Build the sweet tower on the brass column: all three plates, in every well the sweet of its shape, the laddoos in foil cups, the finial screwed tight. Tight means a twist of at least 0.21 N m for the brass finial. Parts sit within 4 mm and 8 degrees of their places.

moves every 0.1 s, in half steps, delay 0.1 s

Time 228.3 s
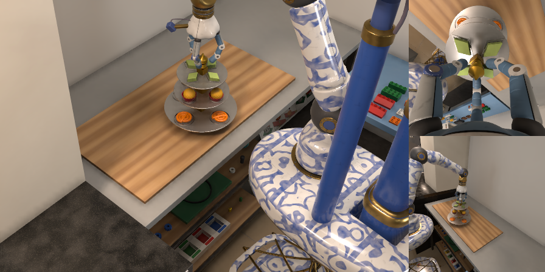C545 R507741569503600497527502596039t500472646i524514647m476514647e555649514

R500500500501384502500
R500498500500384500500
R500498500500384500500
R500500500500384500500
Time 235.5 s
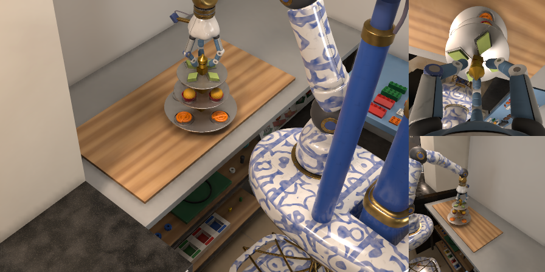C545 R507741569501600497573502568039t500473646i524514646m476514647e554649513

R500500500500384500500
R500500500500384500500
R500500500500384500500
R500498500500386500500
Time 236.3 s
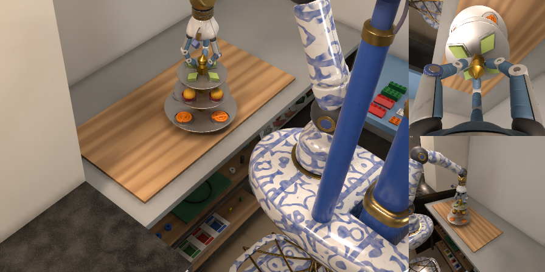C545 R507741569503600501419502559039t500473646i524514646m476514647e558648516

R502500499500386500500
R500498500501384502500
R500498500500384500500
R500500500500386500500
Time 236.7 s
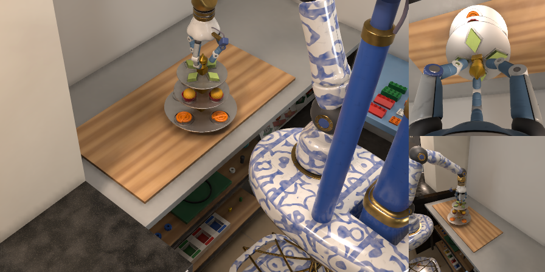C545 R507741569501600503403502476039t500473646i524514646m476514647e561647517

R500500500500386500500
R500500500500384500500e507498501
R500500500500384500500
R500500500500384500500
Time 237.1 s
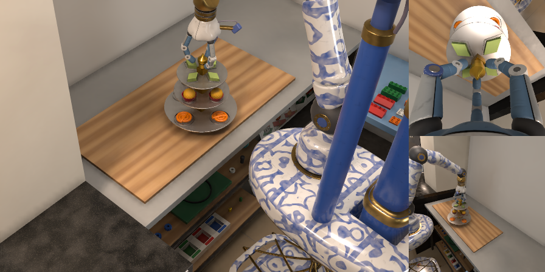C545 R507741569499600503457502410039t500473646i524514646m476514647e563647518

R503498501500384500500
R503498501500394500500
R500500500501434502500
hold
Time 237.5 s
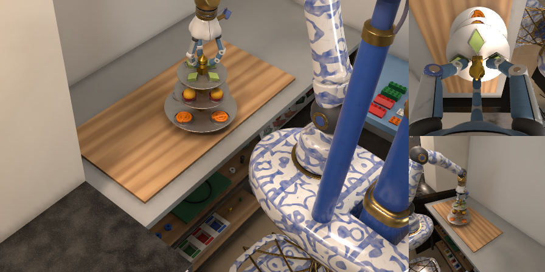C545 R507741569498600501535501406039t500473646i524514646m476514647e565647520

R500500500500496500500
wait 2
Rt500501500i498499500m502499500
Rt500507500i496498500m504498500
Rt500509500
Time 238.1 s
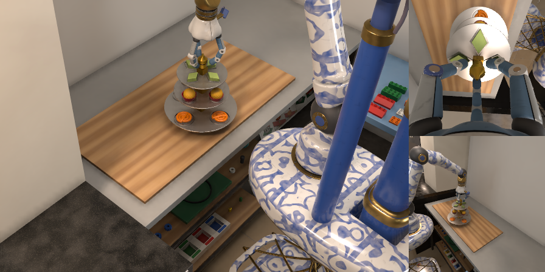C545 R507741569497600501539502408039t500473646i524514646m476514647e565647520

Rt500504500i496498500m504498500
Rt500503500i496498500m504498500
R500498500500508500500t500498500i496498500m504497500
R500498500500550500500t500501500i499499500m502499500
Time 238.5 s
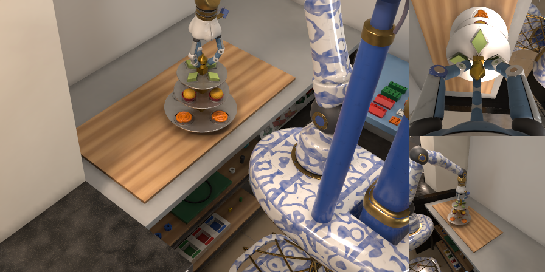C545 R507741569497600501539502408028t500479646i519511646m480512647e565647520

R500500500500592500500t500504498i495497497m505497497
R499500498500612500500t500508497i491495495m510494495
R499500498500616500500
R500500500500616500500m508494496
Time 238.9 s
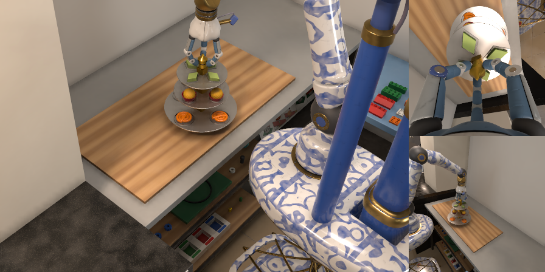C545 R507741569498600502482502402026t500480646i519509646m482512646e564647519

R500500500500616500500i490498496
R498500501500616500500
R498500501498616501500
R498500501498616501500
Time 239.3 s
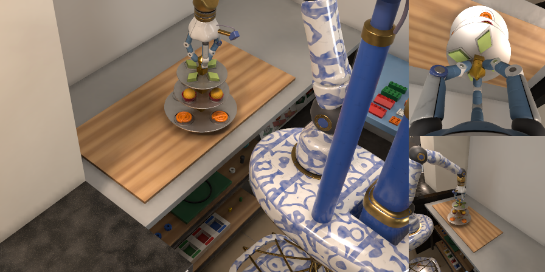C545 R507741569501600504413502451025t500480646i519509646m482511646e562647517

R498500501500616500500
R498500501500616500500
R498500501500616500500e482506491
R499500503500616500500
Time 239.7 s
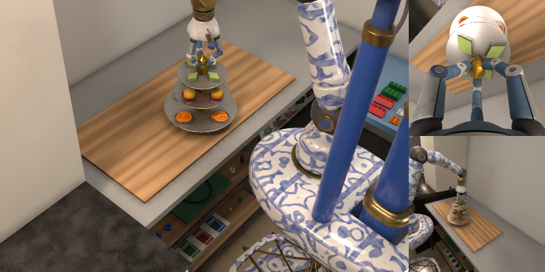C545 R507741569503600502407502536025t500480646i519509646m482511646e560647517

R499500503500616500500
R499500503500616500500
R499500503500616500500
R499500503500616500500
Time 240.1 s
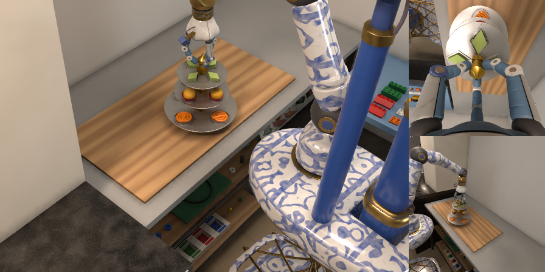C545 R507741569504600499468502595025t500480646i519509646m482511646e557648515

R501500502500614500500
R501500502500616500500i491499497
R501500502500616500500
R501500502500614500500
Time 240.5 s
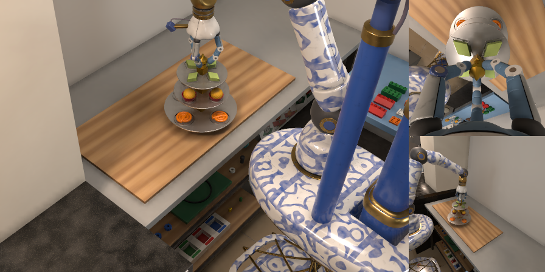C545 R507741569502600497553502585025t500480646i518509646m482511646e555649514

R501500502500616500500
R501500502500616500500
R502500499502616499500e488500481
R502500499501616497500
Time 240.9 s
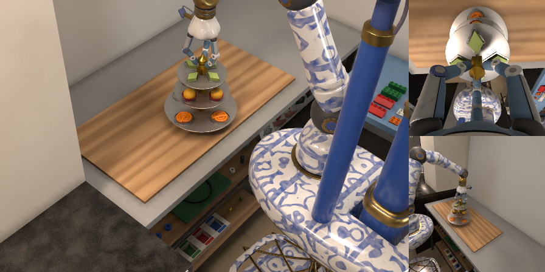C545 R507741569499600497599502514025t500480646i518510646m481511646e554649511

R500500500500608500500
R500500500500566500500
R500500500500524500500
R500500500
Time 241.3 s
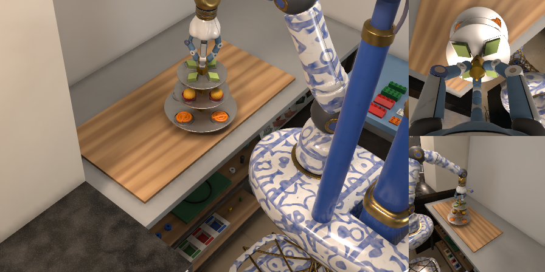C545 R507741569497600499583502445025t500480646i518510646m481511646e552649508

hold
Rt500505498i494498498m507496497
Rt500502499i498499499m502499499
Rt500499500i501500500m499500500
Ri501501500m499501500
Rt500498500i501501500m498501500
Rt500497500i502502500m498501500
Rt500495500i503502500m497502500
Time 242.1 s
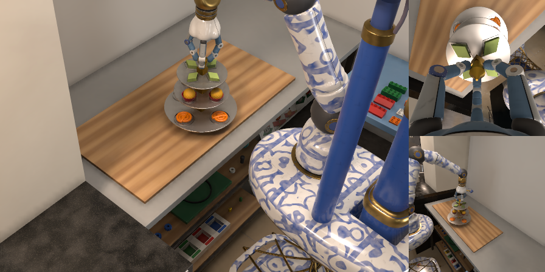C545 R507741569497600499582501443029t500479646i520511646m480512647e552649508

hold
R500500500500492500500t500497500i502501500m498501500
R500500500500454500500t500498500i502501500
R500498500500414500500m499500500
